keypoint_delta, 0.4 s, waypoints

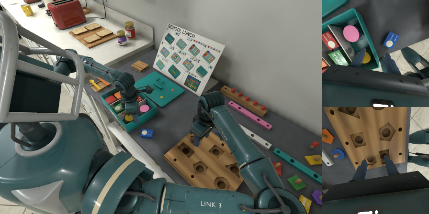R 139 601 370, -1 100 0, -74 0 -68, 49. L -134 634 525, 9 100 4, 9 3 -100, 56. Base. Camera 730, -3 74 67, 100 3 0

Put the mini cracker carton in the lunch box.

R500501500500499500500499500 L552527456464499493494503493 B500500500
